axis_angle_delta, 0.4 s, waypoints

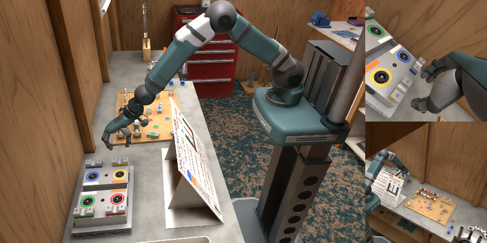R 693 56 161, 0 0 -100, 100 6 0, 46, tips 15 17 124, 24 77 125, 7 78 125. Base. Camera 533 873 846, -8 -81 -58, -100 9 2

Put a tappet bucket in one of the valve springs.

position: -3.3 -15.3 0.0; rotation: -0.01 0.00 -1.00 14.1; gripper: 4.6; thumb: 0.0 0.0 0.0; index: 0.0 0.1 0.0; middle: 0.0 0.0 0.0
base: 0.0 0.0 0.0
